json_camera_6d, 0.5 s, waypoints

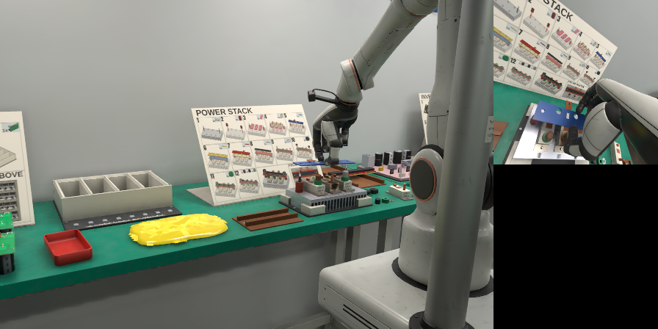R 227 0 1278, -2 98 20, -19 -20 96, 20, tips 24 37 154, 24 94 156, 9 63 96, -14 59 85, -30 58 77. Base. Camera 398, 2 -97 -22
{"arm": {"position": [0.227, 0.000, 1.278], "rotation": [-0.983, 0.022, -0.185, -0.185, -0.197, 0.963], "gripper": 0.020, "thumb": [0.024, 0.037, 0.154], "index": [0.024, 0.094, 0.156], "middle": [0.009, 0.063, 0.096], "ring": [-0.014, 0.059, 0.085], "little": [-0.030, 0.058, 0.077]}, "base": [0.000, 0.000, 0.000]}

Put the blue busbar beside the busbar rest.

{"arm": {"position": [0.389, -0.029, 1.389], "rotation": [-0.982, 0.057, -0.181, -0.188, -0.186, 0.964], "gripper": 0.005, "thumb": [0.024, 0.040, 0.153], "index": [0.024, 0.092, 0.155], "middle": [0.009, 0.062, 0.096], "ring": [-0.014, 0.058, 0.085], "little": [-0.030, 0.058, 0.076]}, "base": [0.000, 0.000, 0.000]}
